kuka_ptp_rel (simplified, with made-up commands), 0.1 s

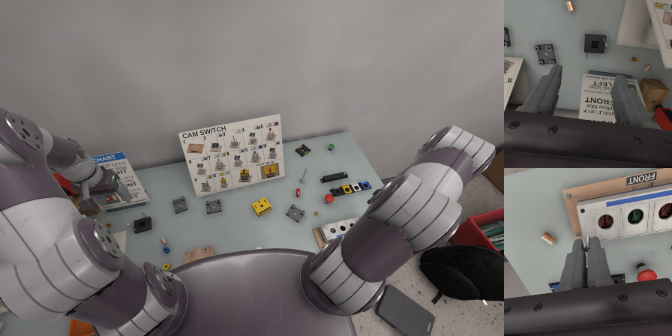R joints 55 40 38 82 -1 20 -61, 285 -508 105, 0 0 -100, -11 99 0, 8. L joints 32 14 28 101 1 36 -29, 369 376 277, 1 0 -100, -6 100 0, 64. Torso joints 886. Base. Camera 13 -10 891, 56 -7 -82, -12 -99 0

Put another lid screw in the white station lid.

R: PTP_REL {A1 -0.21, A2 0.28, A3 -0.12, A4 -0.31, A5 0.00, A6 0.15, A7 0.21}
R: GRIP(0.4)
